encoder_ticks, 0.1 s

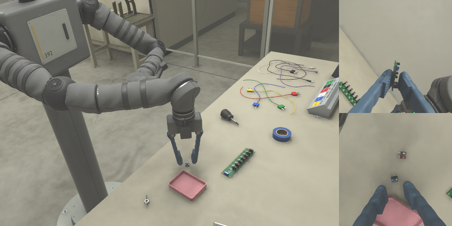R joints 73 6 -67 41 99 -111 -55, 692 -100 864, 0 0 -100, 84 54 0, 28. L joints 45 30 -77 110 -25 -82 -18, 634 58 1021, 98 -9 17, -19 -67 72, 9. Camera 1027 -682 1490, -46 70 -55, 86 49 -9
2883,2115,1285,2517,3180,784,1423,28,2562,2388,1170,3304,1758,1110,1838,9

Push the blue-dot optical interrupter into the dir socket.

2876,2120,1284,2524,3171,798,1427,20,2563,2388,1169,3304,1758,1110,1838,0
